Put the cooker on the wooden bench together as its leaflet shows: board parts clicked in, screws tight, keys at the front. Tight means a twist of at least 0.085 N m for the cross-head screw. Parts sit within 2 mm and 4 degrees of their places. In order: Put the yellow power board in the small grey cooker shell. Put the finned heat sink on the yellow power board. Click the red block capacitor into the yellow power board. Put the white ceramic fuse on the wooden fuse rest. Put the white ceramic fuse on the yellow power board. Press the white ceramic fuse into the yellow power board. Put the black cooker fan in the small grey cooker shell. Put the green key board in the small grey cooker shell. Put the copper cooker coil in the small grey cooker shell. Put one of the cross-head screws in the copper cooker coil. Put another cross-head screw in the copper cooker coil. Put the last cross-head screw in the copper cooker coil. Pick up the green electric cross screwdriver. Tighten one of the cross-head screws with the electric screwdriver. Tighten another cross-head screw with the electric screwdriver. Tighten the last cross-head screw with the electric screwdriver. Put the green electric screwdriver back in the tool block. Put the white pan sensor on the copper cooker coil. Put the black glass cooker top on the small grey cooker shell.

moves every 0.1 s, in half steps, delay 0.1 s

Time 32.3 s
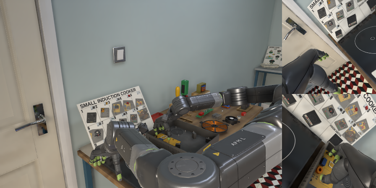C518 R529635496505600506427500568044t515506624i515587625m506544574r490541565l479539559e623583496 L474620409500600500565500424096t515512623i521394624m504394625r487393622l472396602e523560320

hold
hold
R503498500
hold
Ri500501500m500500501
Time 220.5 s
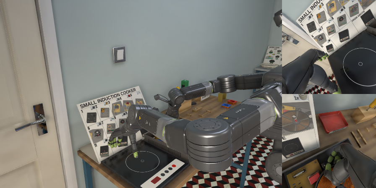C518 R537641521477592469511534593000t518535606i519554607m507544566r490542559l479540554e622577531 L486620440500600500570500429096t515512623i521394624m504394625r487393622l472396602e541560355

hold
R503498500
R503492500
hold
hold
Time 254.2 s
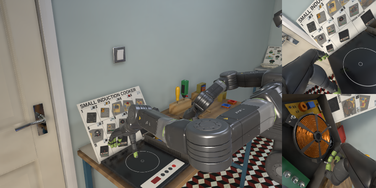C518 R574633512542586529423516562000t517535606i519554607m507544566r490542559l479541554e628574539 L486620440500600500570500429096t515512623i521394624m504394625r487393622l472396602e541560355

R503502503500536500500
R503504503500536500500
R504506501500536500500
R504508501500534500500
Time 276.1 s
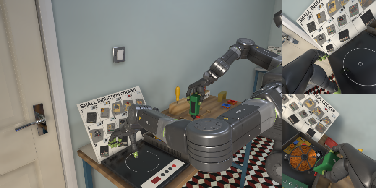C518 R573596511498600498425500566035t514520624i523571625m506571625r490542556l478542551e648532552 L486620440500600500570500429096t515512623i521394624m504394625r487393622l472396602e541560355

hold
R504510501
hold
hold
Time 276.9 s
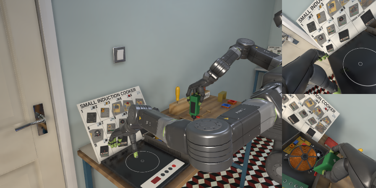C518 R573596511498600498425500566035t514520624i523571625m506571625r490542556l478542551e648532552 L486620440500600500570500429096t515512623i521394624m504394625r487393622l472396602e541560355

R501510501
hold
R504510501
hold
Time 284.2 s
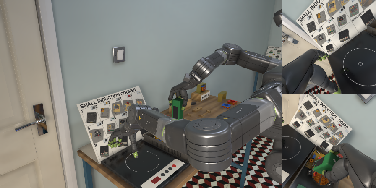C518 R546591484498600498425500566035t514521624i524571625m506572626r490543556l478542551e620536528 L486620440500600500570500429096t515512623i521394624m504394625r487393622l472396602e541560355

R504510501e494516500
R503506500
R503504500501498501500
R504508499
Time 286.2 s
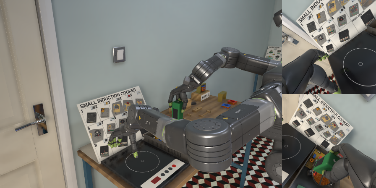C518 R546594485498600498425500566036t515520624i524571625m506571625r490543556l478542551e619541529 L486620440500600500570500429096t515512623i521394624m504394625r487393622l472396602e541560355

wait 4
R503496500
hold
R503492500
R503488497
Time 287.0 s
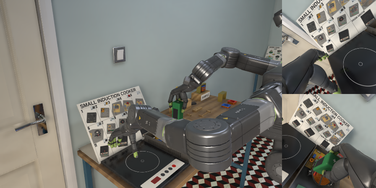C518 R546594485498600498425500566036t515520624i524571625m506571625r490543556l478542551e619541529 L486620440500600500570500429096t515512623i521394624m504394625r487393622l472396602e541560355

R501490496
R501498493
R501504496
R503506500
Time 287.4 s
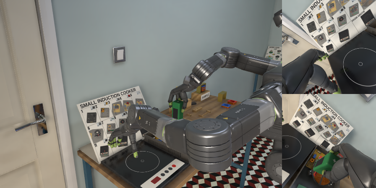C518 R546594484498600498425500566036t515520624i524571625m506571625r490543556l478542551e619541528 L486620440500600500570500429096t515512623i521394624m504394625r487393622l472396602e541560355

hold
R503496500
hold
hold
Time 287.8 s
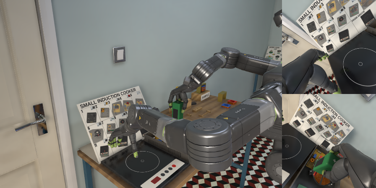C518 R546594484498600498425500566036t515520624i524571625m506571625r490543556l478542551e619541528 L486620440500600500570500429096t515512623i521394624m504394625r487393622l472396602e541560355

hold
R504496501
hold
hold
R504492501
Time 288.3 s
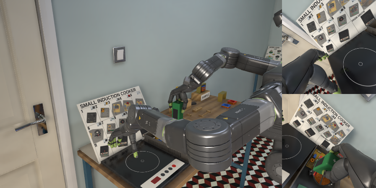C518 R546594484498600498425500566036t515520624i524571625m506571625r490543556l478542551e619541528 L486620440500600500570500429096t515512623i521394624m504394625r487393622l472396602e541560355

R504488501
R507490501
R509498503
R509504503
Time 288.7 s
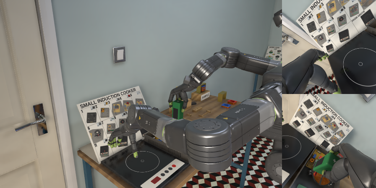C518 R546593484498600498425500566036t515520624i524571625m506571625r490543556l478542551e619541529 L486620440500600500570500429096t515512623i521394624m504394625r487393622l472396602e541560355

R504506501
hold
R503496500
hold
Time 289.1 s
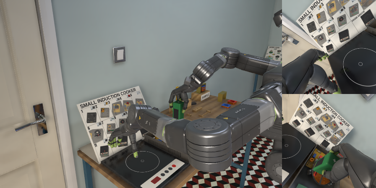C518 R547594484498600498425500566036t515520624i524571625m506571625r490543556l478542551e619541529 L486620440500600500570500429096t515512623i521394624m504394625r487393622l472396602e541560355

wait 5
R503500500
R503504500
R503506500
R503508500
hold
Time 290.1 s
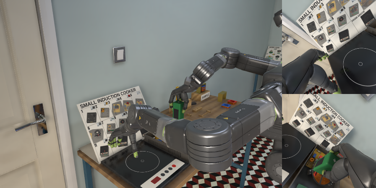C518 R547595484498600498425500566036t515520624i524571625m506571625r490543556l478542551e619541529 L486620440500600500570500429096t515512623i521394624m504394625r487393622l472396602e541560355

R503508500
hold
R503508500
hold
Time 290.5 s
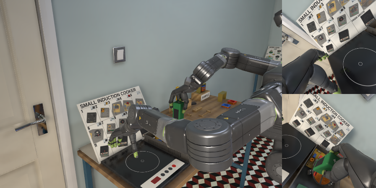C518 R547595484498600498425500566035t515520624i524571625m506571625r490543556l478542551e619542529 L486620440500600500570500429096t515512623i521394624m504394625r487393622l472396602e541560355

R503508500500500500500
hold
R503508500
hold
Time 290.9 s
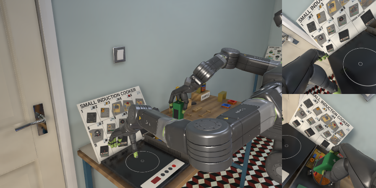C518 R547595484497600498425499566035t515520624i524571625m506571625r490543556l478542551e619542529 L486620440500600500570500429096t515512623i521394624m504394625r487393622l472396602e541560355

hold
R504508501
hold
hold
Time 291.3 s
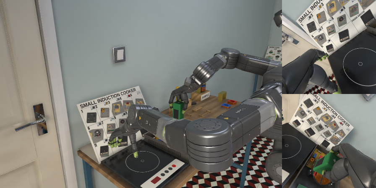C518 R547595484498600498425500566035t515520624i524571625m506571625r490543556l478542551e619542529 L486620440500600500570500429096t515512623i521394624m504394625r487393622l472396602e541560355

R501508501
hold
R503508500
hold
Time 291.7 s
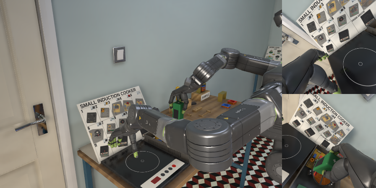C518 R547596484498600498425499566036t515520624i524571625m506571625r490543556l478542551e619542529 L486620440500600500570500429096t515512623i521394624m504394625r487393622l472396602e541560355

R504508501
hold
hold
R503508500
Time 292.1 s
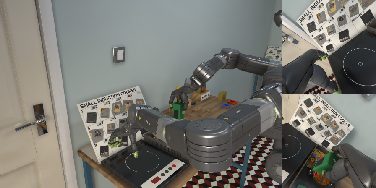C518 R547596484498600498425499566036t515520624i524571625m506571625r490543556l478542551e619542529 L486620440500600500570500429096t515512623i521394624m504394625r487393622l472396602e541560355

hold
hold
hold
hold
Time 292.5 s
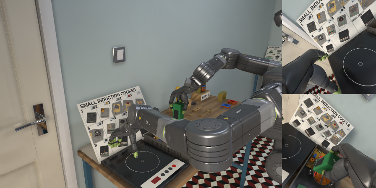C518 R547596484498600498425499566036t515520624i524571625m506571625r490543556l478542551e619542529 L486620440500600500570500429096t515512623i521394624m504394625r487393622l472396602e541560355

R503508500
hold
hold
hold
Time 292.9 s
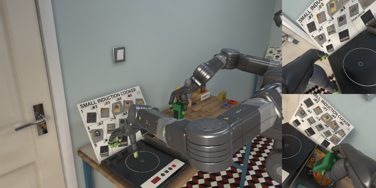C518 R547596484498600498425499566036t515520624i524571625m506571625r490543556l478542551e619542529 L486620440500600500570500429096t515512623i521394624m504394625r487393622l472396602e541560355

hold
R504508501
hold
hold
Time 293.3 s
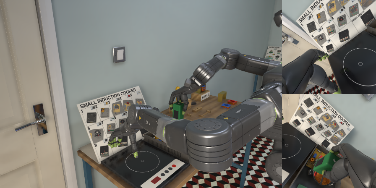C518 R547596484498600498425499566036t515520624i524571625m506571625r490543556l478542551e619543529 L486620440500600500570500429096t515512623i521394624m504394625r487393622l472396602e541560355

R501508501
hold
R503508500
hold
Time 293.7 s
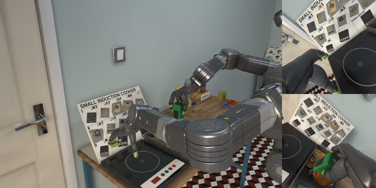C518 R547597484498600498425499566036t515520624i524571625m506571625r490543556l478542551e619543529 L486620440500600500570500429096t515512623i521394624m504394625r487393622l472396602e541560355

hold
hold
hold
hold
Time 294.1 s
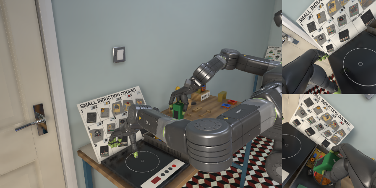C518 R547597484498600498425499566036t515520624i524571625m506571625r490543556l478542551e619543529 L486620440500600500570500429096t515512623i521394624m504394625r487393622l472396602e541560355

R503508500
Rt505535488i497483495
hold
hold
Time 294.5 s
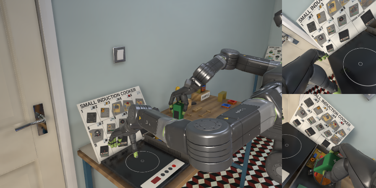C518 R547597484498600498425499566035t512520624i523570625m506572625r490543556l478542551e619543529 L486620440500600500570500429096t515512623i521394624m504394625r487393622l472396602e541560355

Rt509535488
hold
R506510503t514536489i498485496m499481493
Rt516536488
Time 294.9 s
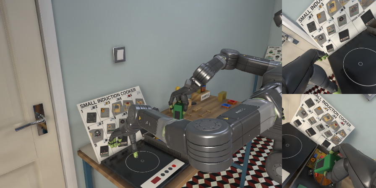C518 R546597484497600498424499565035t507520623i523568625m507572625r490544556l478542551e619543529 L486620440500600500570500429096t515512623i521394624m504394625r487393622l472396602e541560355

Rt518536488i498487496
hold
Rt519537488
hold
R503506503t521537487
R503502503501502499500
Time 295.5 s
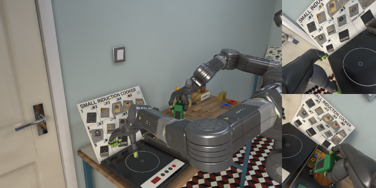C518 R547597484497600498424499565035t507520624i524568625m508572625r490544556l478542551e619543530 L486620440500600500570500429096t515512623i521394624m504394625r487393622l472396602e541560355

R503498503500490500500
R503496503500476500500t522538487i497486496m497480493
R501496504500466500500
R500494503500460500500
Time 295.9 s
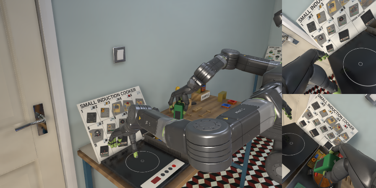C518 R547597484498600498414499551036t513519624i523569625m506571625r490543556l478542551e622544533 L486620440500600500570500429096t515512623i521394624m504394625r487393622l472396602e541560355

R500494503500460500500t516538486m499483493
R501492501500468500500
R503492500500482500500t509538487i498483495m500485494
R501492499t505537487
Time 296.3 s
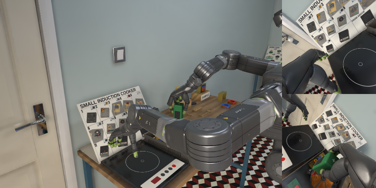C518 R547597485499600498404500528035t522520624i522571625m505569625r490543556l478542551e625545538 L486620440500600500570500429096t515512623i521394624m504394625r487393622l472396602e541560355

hold
Rt503536487
hold
Rt502536488
R504492501499500501500
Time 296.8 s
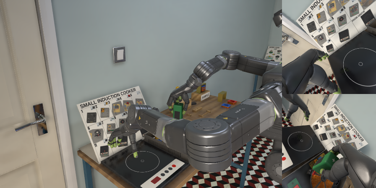C518 R546597484499600498404500528035t521520624i522571625m505569625r490543556l478542551e625545538 L486620440500600500570500429096t515512623i521394624m504394625r487393622l472396602e541560355

R504492501499494501500t501536488i500482495e501490499
R503490500500490500500e504496504
R503490500500486500500t499536488e503498503
R504500501500488500500e503508506
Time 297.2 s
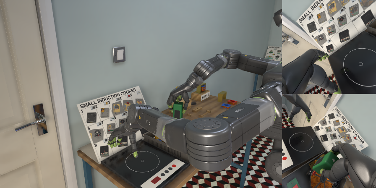C518 R547596484499600497403499523035t521520624i523571625m505569625r490543556l478542551e626544538 L486620440500600500570500429096t515512623i521394624m504394625r487393622l472396602e541560355

R501496501500492500500
hold
Rt499536488
hold
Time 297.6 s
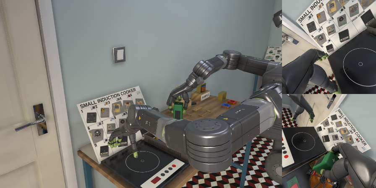C518 R546596484499600497402500518035t520520625i523571625m505570625r490543556l478542551e627545539 L486620440500600500570500429096t515512623i521394624m504394625r487393622l472396602e541560355

hold
R504494501t499536488
R504492501
R503490500
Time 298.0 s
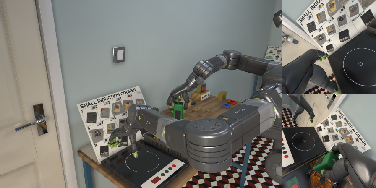C518 R546596485499600497402500519036t516520624i523571625m505571625r490543556l478542551e627545539 L486620440500600500570500429096t515512623i521394624m504394625r487393622l472396602e541560355

R504488499
hold
R503492500
hold
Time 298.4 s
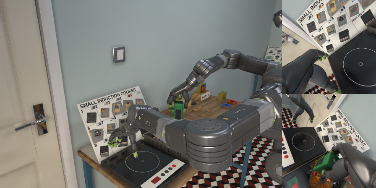C518 R547595484499600497402500519036t516520624i523571625m505571625r490543556l478542551e627545539 L486620440500600500570500429096t515512623i521394624m504394625r487393622l472396602e541560355

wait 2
R504476501t501535488
R502456507500502500500
R494454533500514500500
R487472560500526500500e507480501
